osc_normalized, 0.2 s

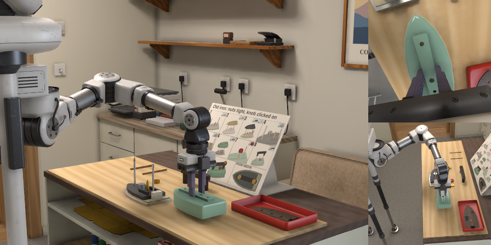R 666 -174 80, 0 0 -100, 100 -1 0, 25. Base. Camera -355 -1483 580, 59 79 -17, 80 -60 0

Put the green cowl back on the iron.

[-0.001, 0.017, 0.210, 0.000, 0.000, 0.000, 0.70, 0.000, 0.000, 0.000]
